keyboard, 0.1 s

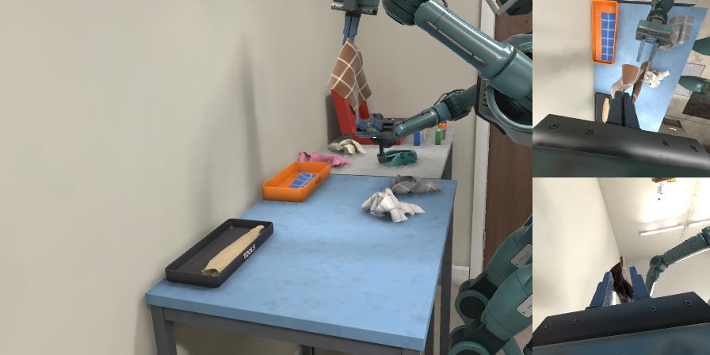R 261 268 1428, -45 -40 -80, 87 -1 -49, 30. L 214 44 1395, -20 98 8, 85 21 -48, 2. Base. Camera 499, -2 28 96, 100 7 0

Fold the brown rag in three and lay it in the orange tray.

R> a4 r2 s8 k1 j1 L> x2
